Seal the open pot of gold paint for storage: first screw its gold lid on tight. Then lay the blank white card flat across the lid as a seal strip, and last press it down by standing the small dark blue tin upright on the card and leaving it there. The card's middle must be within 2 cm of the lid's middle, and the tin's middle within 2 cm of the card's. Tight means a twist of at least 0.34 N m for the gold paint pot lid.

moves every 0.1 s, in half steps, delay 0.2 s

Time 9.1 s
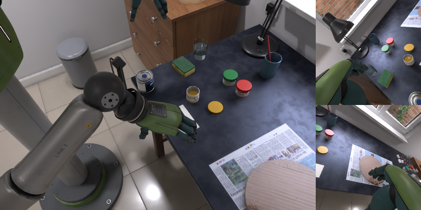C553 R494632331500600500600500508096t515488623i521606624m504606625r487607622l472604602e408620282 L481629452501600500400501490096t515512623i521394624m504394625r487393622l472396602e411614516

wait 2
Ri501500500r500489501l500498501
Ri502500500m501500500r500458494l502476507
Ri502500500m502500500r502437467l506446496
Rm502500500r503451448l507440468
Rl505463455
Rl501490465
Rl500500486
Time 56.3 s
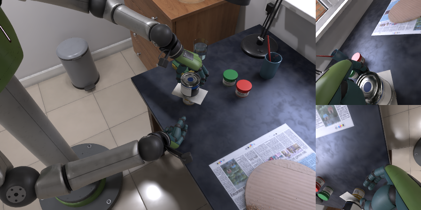C553 R508683369547510588498599490026t515527624i524567625m507567625r490541566l478539559e405643303 L518676413500600500401500515067t514496624i523413626m506414625r490457556l478458551e432631477

L500504500
L500502500
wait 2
L500504500500498500500t501486500i499506500m500507499
L500504500500496500500t500499500i500500501m500501500
L500502500500498500500t500501500i500499500m500499500
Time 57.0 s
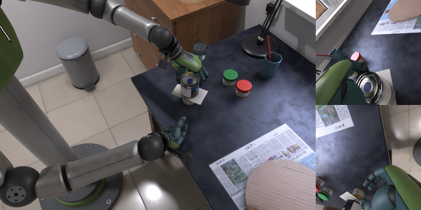C553 R508683369547510588498599490026t515527624i524567625m507567625r490541566l478539559e405643303 L517677413501600500401501514067t514496624i523413626m506414625r490457556l478458551e432631477

L500502500500502500500t500501500i500498500m500498500
Lt500501500i500498500m500498500
L500498500500502500500t500502500i500497500m500497500
L500478500t501507500i500491500m500490500r500502503l500501503
L500456502t501508500i500489499m500488500r500503504
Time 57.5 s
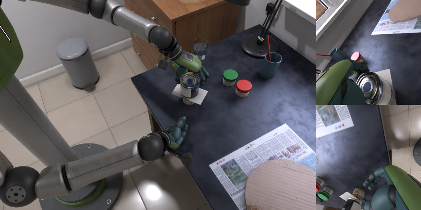C553 R508683369547510588498599490026t515527624i524567625m507567625r490541566l478539559e405643303 L517677412501600500401501514073t513499624i523410626m506411625r490457556l478458551e432631477

L494442506i500493499r500502507l501502506
L486436510t501502500l501501503
L469436525r500500504l500500503
L453438539r500500502l500500502e484478558
L441444548500500502500r500500502e476478567
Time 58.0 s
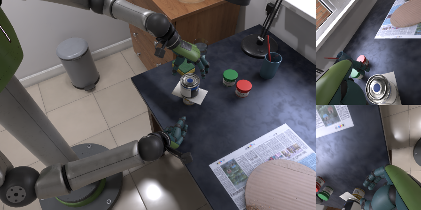C553 R508683369547510588498599490026t515527624i524567625m507567625r490541566l478539559e405643303 L514662415501600500401501514092t515507624i523400625m506400625r490460564l478460556e432627482

L441450548e472480563
L451462539r500500501l501500501
L465476525
L482488513
Ll500501501
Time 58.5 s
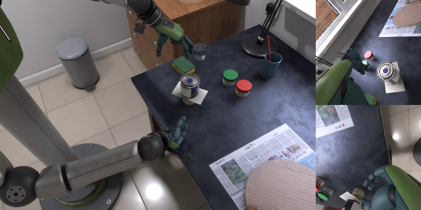C553 R508683369546510588498599490026t515527624i524567625m507567625r490541566l478539559e405643303 L501651425501600500401501514092t515507624i523400625m506400625r490460566l479460559e427623495

hold
hold
hold
hold
hold
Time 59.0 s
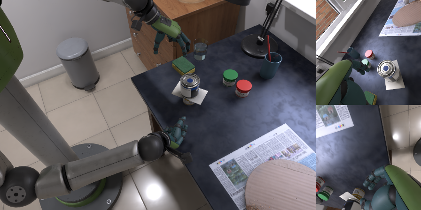C553 R508683369547510588498599490026t515527624i524567625m507567625r490541566l478539559e405643303 L500650427500600500401500514092t515507624i523400625m506400625r490460566l479461560e425623498

hold
hold
hold
hold
hold
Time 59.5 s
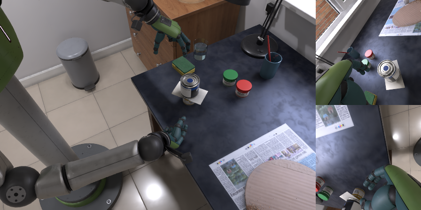C553 R508683369547510588498599490026t515527624i524567625m507567625r490541566l478539559e405643303 L500650427500600500401500514092t515507624i523400625m506400625r490460566l479461560e425623498

done
